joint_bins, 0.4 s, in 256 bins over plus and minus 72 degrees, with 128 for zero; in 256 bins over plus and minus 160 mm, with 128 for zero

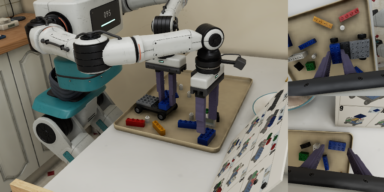R joints 92 30 -91 72 -89 90 51, 568 -199 813, 1 0 -100, -17 -99 0, 75. L joints 102 -5 -102 81 104 -79 -17, 405 -98 809, 0 0 -100, -98 19 0, 30. Torso joints 237. Base. Camera 744 -976 1310, -39 80 -45, 91 40 -7

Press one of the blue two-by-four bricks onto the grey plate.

128 128 128 128 128 128 128 149 126 128 127 128 126 129 128 37 128 128 128 128
